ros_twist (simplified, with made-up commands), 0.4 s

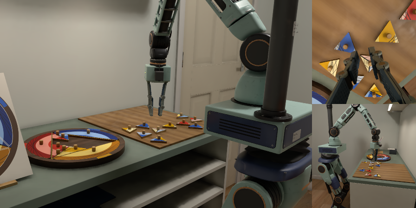R 481 -54 84, 1 0 -100, -62 -79 -1, 24. Base. Camera -410 918 410, 66 -72 -22, -73 -68 4

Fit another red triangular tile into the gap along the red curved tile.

twist: {linear: {x: -0.068, y: -0.227, z: -0.004}, angular: {x: 0.02, y: 0.01, z: -0.76}}
gripper: {position: 0.024}
cmd_vel: {linear: {x: 0.000, y: 0.000}, angular: {z: 0.000}}
